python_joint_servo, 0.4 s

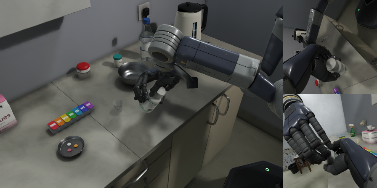R joints -17 35 66 74 54 -89 -37, 581 -172 926, 20 88 -43, 90 0 43, 42, tips 13 18 124, 22 74 125, 4 76 125, -12 77 122, -28 88 110. L joints -21 77 -32 28 63 -92 -119, 561 -161 966, 37 -24 -90, 84 51 21, 57, tips 15 -11 124, 21 -83 125, 4 -83 125, -12 -84 122, -27 -86 109. Torso joints 572. Camera 765 431 1475, -18 -74 -64, -97 25 -2
right.servo_j([-0.304, 0.605, 1.156, 1.291, 0.940, -1.554, -0.654])
right.gripper.move(0.042)
right.move_thumb(0.013, 0.018, 0.124)
right.move_index(0.022, 0.074, 0.125)
right.move_middle(0.004, 0.076, 0.125)
right.move_ring(-0.012, 0.077, 0.122)
right.move_little(-0.028, 0.088, 0.110)
left.servo_j([-0.374, 1.345, -0.550, 0.492, 1.098, -1.611, -2.079])
left.gripper.move(0.057)
left.move_thumb(0.015, -0.011, 0.124)
left.move_index(0.021, -0.083, 0.125)
left.move_middle(0.004, -0.083, 0.125)
left.move_ring(-0.012, -0.084, 0.122)
left.move_little(-0.027, -0.086, 0.109)
torso.move(0.572)

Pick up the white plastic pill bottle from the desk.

right.gripper.move(0.027)
right.move_thumb(0.016, 0.059, 0.109)
right.move_index(0.021, 0.054, 0.120)
right.move_middle(0.004, 0.063, 0.121)
right.move_ring(-0.012, 0.070, 0.121)
left.servo_j([-0.378, 1.348, -0.549, 0.478, 1.097, -1.604, -2.087])
left.gripper.move(0.056)
left.move_thumb(0.015, -0.013, 0.124)
left.move_index(0.021, -0.081, 0.125)
left.move_middle(0.004, -0.081, 0.125)
left.move_ring(-0.012, -0.082, 0.122)
left.move_little(-0.027, -0.084, 0.109)
